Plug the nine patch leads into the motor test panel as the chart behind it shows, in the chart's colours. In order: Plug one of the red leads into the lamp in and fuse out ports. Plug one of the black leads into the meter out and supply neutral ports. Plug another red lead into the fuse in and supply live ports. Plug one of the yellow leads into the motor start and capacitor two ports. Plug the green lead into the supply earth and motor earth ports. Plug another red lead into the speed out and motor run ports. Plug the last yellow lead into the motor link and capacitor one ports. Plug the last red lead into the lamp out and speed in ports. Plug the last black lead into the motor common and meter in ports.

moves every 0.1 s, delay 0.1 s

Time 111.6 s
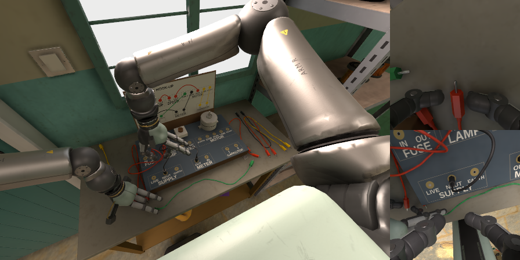C549 R473623320507598483598497521021t500480645i523603629m500519647r477603629e539526337 L446666294514599498402514516022t500521628i523397629m500481631r477397629e383554264 E476549

hold
Lt500497501m500504500
Lt500495501m500505500
Lm500505500
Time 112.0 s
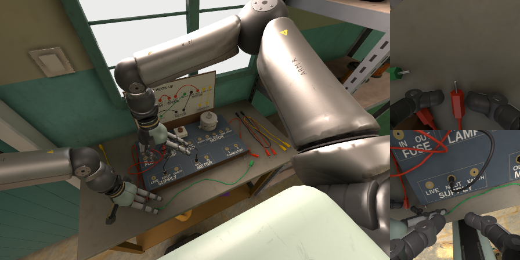C549 R473623320507598483598497521021t500480645i523603629m500519647r477603629e538527336 L445666294514599498402514516021t500520628i523397629m500482631r477397629e382554264 E476549

Lt500496500m500505500
Lt500497500m500505500
Lt500497500m500505500
Lt500501499m500501499
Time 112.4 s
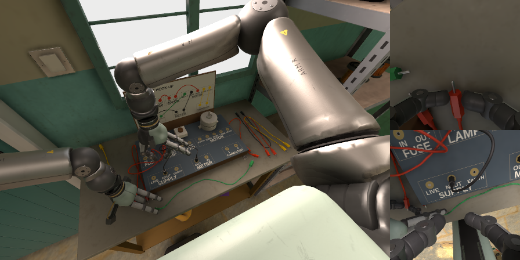C549 R473623320507598483598497521021t500480645i523603629m500519647r477603629e538527337 L445666294514599498402514516010t500515629i523397629m500488631r477397629e382554264 E476549

Lt500499498i500503503m500504497r500502501
Lt500498498i500506505m500505497r500505504
Lt500497498i500506505r500506505
L501498499i500506505r500506505
